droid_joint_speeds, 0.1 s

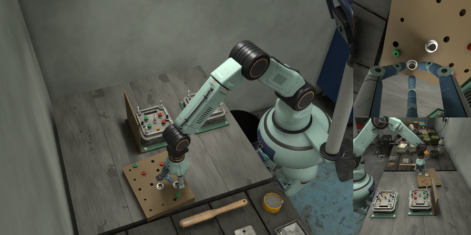R joints -12 31 93 -2 47 105, 501 107 60, -1 0 -100, -4 -100 0, 32, tips 0 -24 146, 20 12 147, -21 12 147. Torso joints 238. Base. Camera 791 885 1287, -24 -64 -73, -94 34 1

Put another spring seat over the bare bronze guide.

[0.00, 0.07, 0.00, 0.00, -0.08, 0.00, 0.78, 0.000, 0.000, 0.000, 0.000, 0.000, 0.000, 0.000, 0.000, 0.000, 0.000, 0.000, 0.000, 0.00]
